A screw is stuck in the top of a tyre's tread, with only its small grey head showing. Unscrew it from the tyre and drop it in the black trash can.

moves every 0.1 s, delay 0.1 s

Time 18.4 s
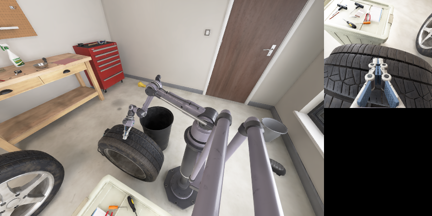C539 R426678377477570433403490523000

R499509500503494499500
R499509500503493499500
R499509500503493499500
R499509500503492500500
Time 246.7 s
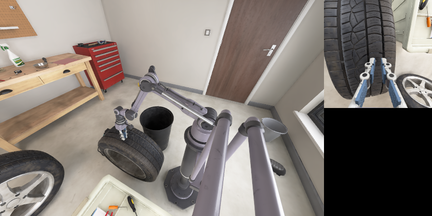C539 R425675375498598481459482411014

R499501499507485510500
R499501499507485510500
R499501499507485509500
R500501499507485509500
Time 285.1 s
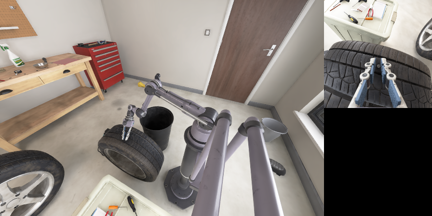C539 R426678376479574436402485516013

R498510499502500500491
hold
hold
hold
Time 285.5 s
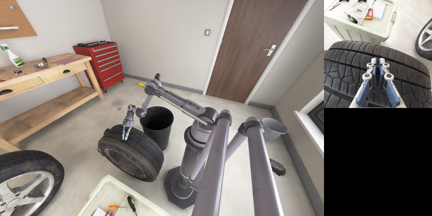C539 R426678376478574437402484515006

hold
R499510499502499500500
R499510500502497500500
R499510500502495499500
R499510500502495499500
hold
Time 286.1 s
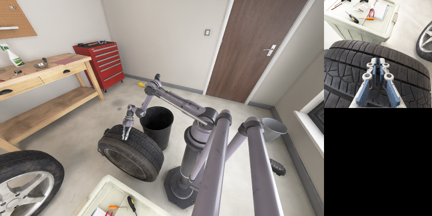C539 R426678376480574436402484513006

R499510499503499500500
hold
hold
R499510500502497499500
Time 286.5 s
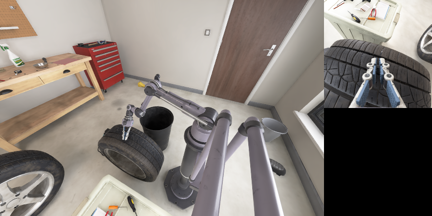C539 R426678376482574436402484509006

R499510500502495499500
R499510500503494500500
R499510499503494500500
hold
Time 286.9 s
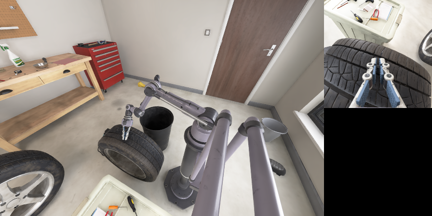C539 R426678376485574435401485505006

hold
R499510500503497500500
R499510500503494499500
R499510500503494499500
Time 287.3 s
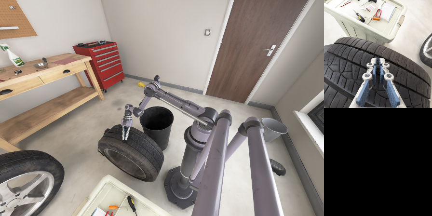C539 R426678376489575435401484500006

R499510500503494500500
hold
hold
R499510499504493500500
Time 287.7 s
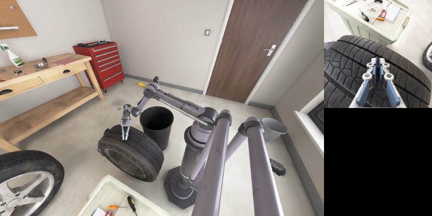C539 R426678376494575435401485492006

R499510499506487500500
R499510499507484501500
R500510499508484501500
R500510499508485501500
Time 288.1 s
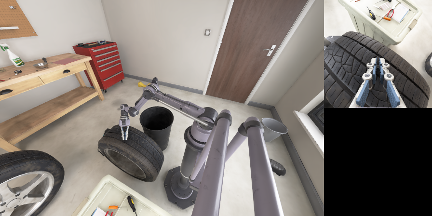C539 R426678376502578437403485479006

R499510500507486502500
R498509502505491501500
hold
hold
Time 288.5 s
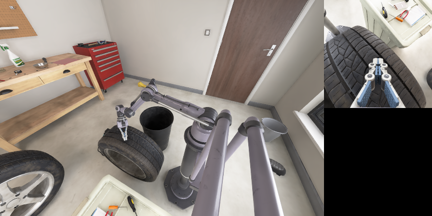C539 R426678375514582445411486457000

R499505502
R500502501502501502510
R500499501502500502508
R500497501
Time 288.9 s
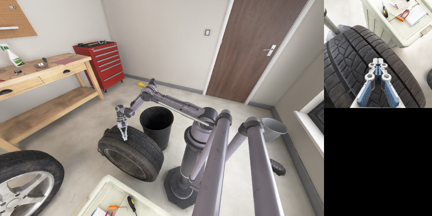C539 R426678375514583446411487456000

R499497501501500500500
R498498502
hold
hold
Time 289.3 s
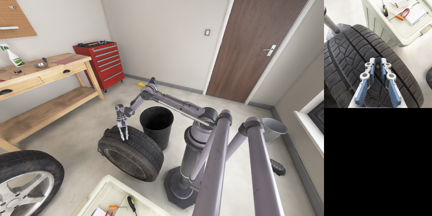C539 R426677375513584448411487456014

hold
R500500500498506500495
R500500500496513501500
R501500501496515501500
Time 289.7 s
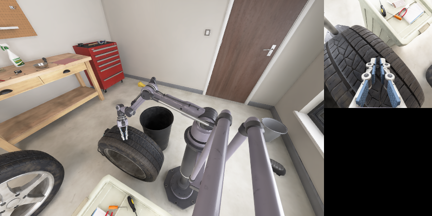C539 R426677376510583445408486462008

R501499501496515501500
R501500500496515501500
R501500500496515501500
R500500500496514502500
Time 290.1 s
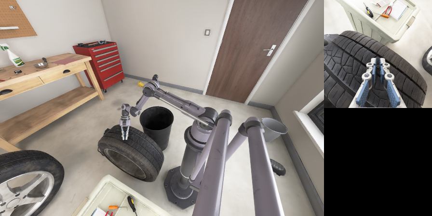C539 R426677376497580440403483482008

R500500500496514502500
R501500500496515502500
R501501500496514502500
R500501500498508501500
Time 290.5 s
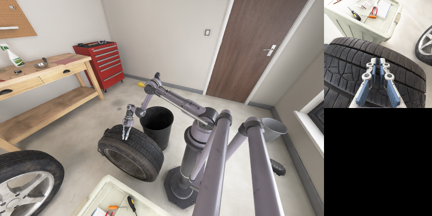C539 R426677376479575438402480508008

hold
R500500500
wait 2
R500501500
R500503500
R500503500
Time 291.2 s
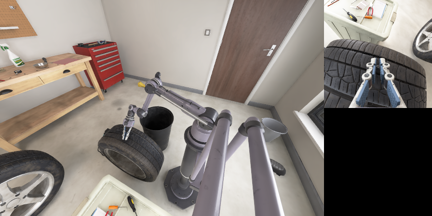C539 R426678376476575438403479513008

R500503500
R499504500
R499506500500500500492
R499507500
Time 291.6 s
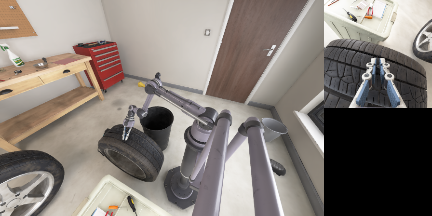C539 R426678376476574438403479513008

R499509499
hold
R499510499
hold
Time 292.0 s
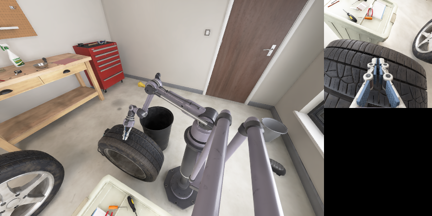C539 R426678376475574437403479513003

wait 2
R499510499502498499500
R499510499502496499500
R499510499502495499500
R499510500503495499500
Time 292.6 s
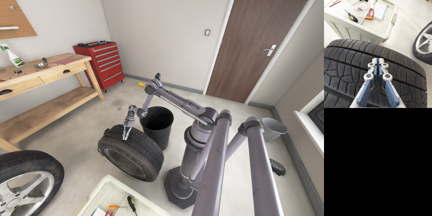C539 R426678375477573436403479510000

R499510500503495499500
R499510500502495499500
hold
hold
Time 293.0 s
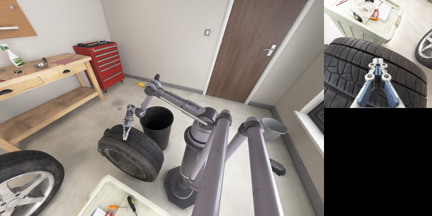C539 R426678375483574435402479502000

R499506500
R499503501503500500510
R500501501502500500508
R500499501
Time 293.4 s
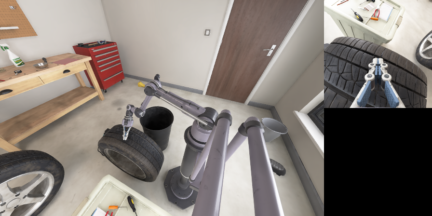C539 R426678375483575435402479501004

R499498501501496499500
R499498501501492498500
R499500500501491498500
R499501500501491498500
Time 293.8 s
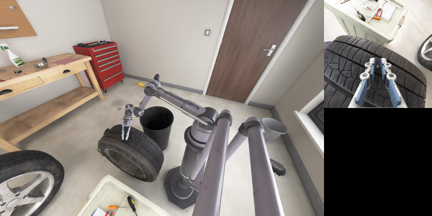C539 R426677376488576436402481496014

R499501500
R500502500500498499500
R500502501
R500502500
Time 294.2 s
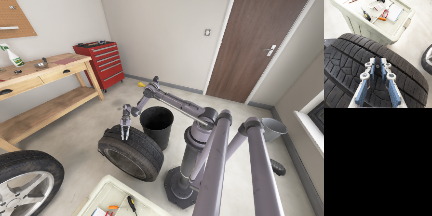C539 R426678376495576436402483487014

hold
hold
R500501501
hold
hold
R500502501
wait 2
R500500501
R500499501
hold
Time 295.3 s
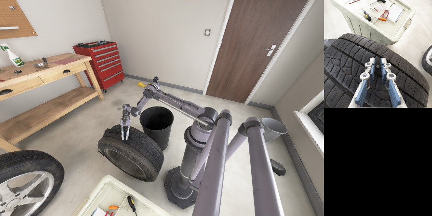C539 R426678376496576435402483487014

R500501500
R500502500
R499502500
hold
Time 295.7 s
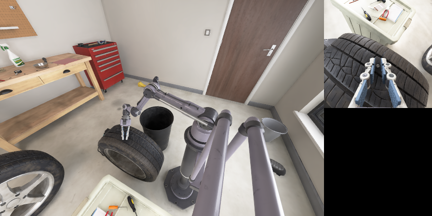C539 R426678376496576435402483487014

hold
R500504500
R500506499501500501500
R499508499
R499509499
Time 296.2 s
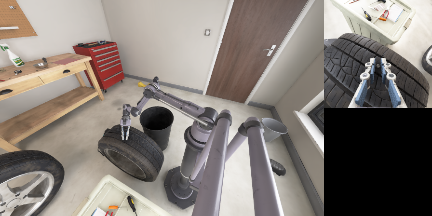C539 R426678376496576435402483487014

R499510498
R498510498501501501486
R498510498
hold
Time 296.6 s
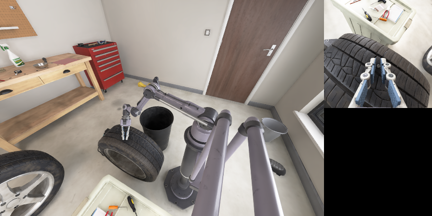C539 R426678376496576435402483487010

hold
hold
hold
hold
hold
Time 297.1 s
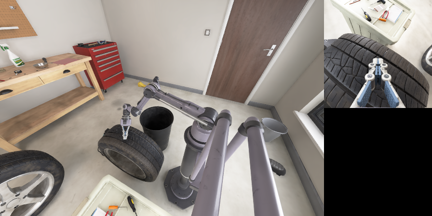C539 R426678376495575435402483487000

R499509498
R499507499
R499505499
R500503500
hold
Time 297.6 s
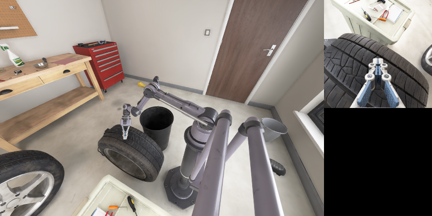C539 R426677376495576435402482487000

R500503500
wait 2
R500501500
R500499500
R499499500
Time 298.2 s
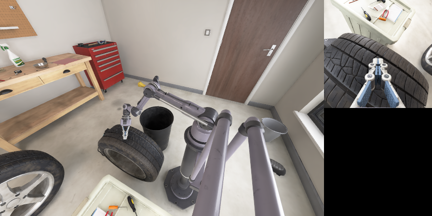C539 R426677376495576436402482487000

hold
R499501500
hold
R500501500
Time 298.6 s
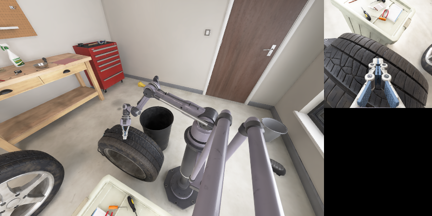C539 R426677376495576436402483487000

hold
R500500500
R500501500
R499502500
R499504500
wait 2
R500502500500500500514
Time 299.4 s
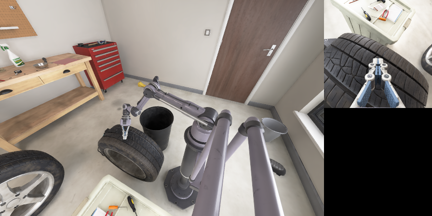C539 R426677376495576435402483487000

R500500500
hold
R500500499
hold
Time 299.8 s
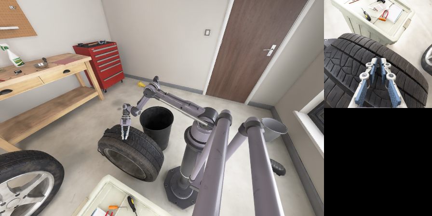C539 R426677376495576435402483487013

hold
hold
hold
hold
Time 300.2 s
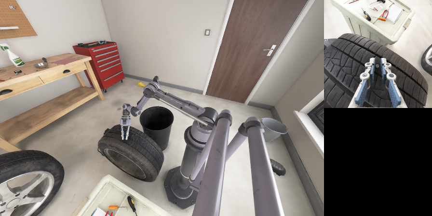C539 R426677376495576435402483487014

R500501500500500499500
hold
R500502500501500499500
R500502500
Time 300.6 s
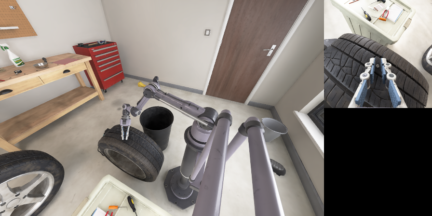C539 R426678376496576435402483487014

R500502500
hold
R500503500
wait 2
R500501500500500500496
R500500499
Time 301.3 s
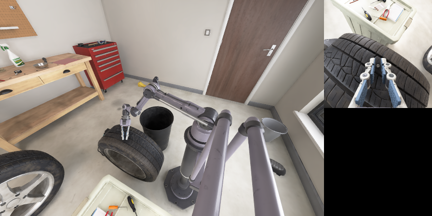C539 R426678376496577436402484487014

R499499499
hold
R500500500
R500502500
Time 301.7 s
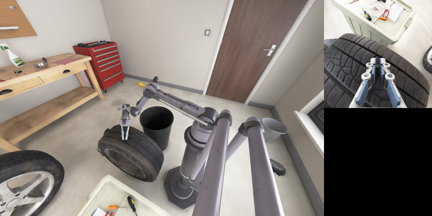C539 R426678376497577436402484487010

hold
R500502500
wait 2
R500504500
R500506500
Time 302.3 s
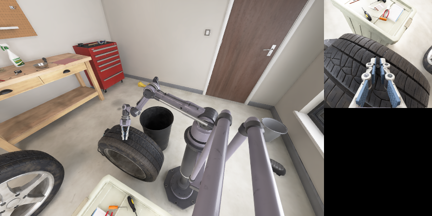C539 R426678376497576436402484487009

R499508500
R499509500
R499510499
hold
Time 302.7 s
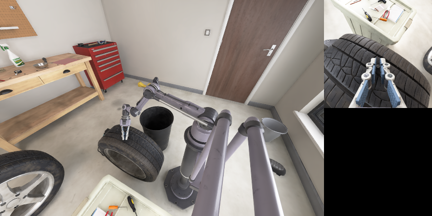C539 R426678376497576435402485486009

R499511499
hold
hold
R499511499502501501490
hold
